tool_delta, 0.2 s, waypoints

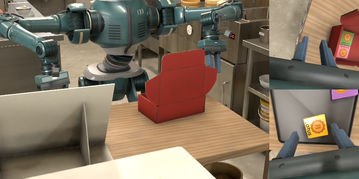R -280 609 1414, 13 98 -17, -81 0 -59, 73. L 319 544 1625, 9 90 -42, -87 -14 -48, 27. Base. Camera 680, 0 36 93, 100 0 0

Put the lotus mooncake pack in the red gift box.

R494502525500500500496 L500500500 B500500500
